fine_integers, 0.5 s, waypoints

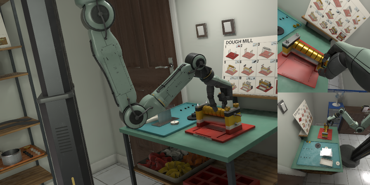R 562 89 910, 0 0 -100, 95 30 0, 16, tips 20 30 148, 20 78 149, 8 52 89, -13 48 80. Base. Camera -2 -1158 1300, 16 97 -20, 97 -19 -16
56190,8893,90984,-18618,-25286,80,1586,1951,3037,14820,2047,7832,14949,799,5233,8915,-1349,4848,7983,0,0,0

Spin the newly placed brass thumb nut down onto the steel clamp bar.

56088,8676,91031,-18614,-25268,-15,1776,2002,3058,14820,1966,8226,15042,791,5238,8930,-1347,4847,7992,-2,0,-4
